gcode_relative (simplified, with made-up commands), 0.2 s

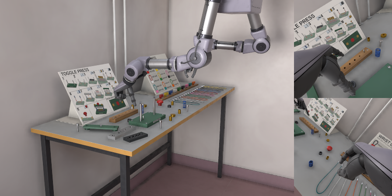R 352 -299 181, -3 14 -99, 97 26 0, 7, tips 15 31 124, 22 62 126, 5 43 74, -11 40 66, -27 37 59. L 501 209 100, -3 -16 -99, -98 20 0, 71, tips 15 13 123, 26 -104 125, 5 -43 74, -11 -40 66, -27 -38 60. Base. Camera -389 1537 496, 49 -84 -23, -87 -50 0

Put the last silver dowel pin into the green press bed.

T1 G91 G1 X0.0 Y0.0 Z0.0 A0.0 B0.0 C0.0 S7.0
T2 G91 G1 X0.0 Y0.0 Z0.0 A0.0 B0.0 C0.0 S70.9
M100 (base) -7.9 -38.1 0.0
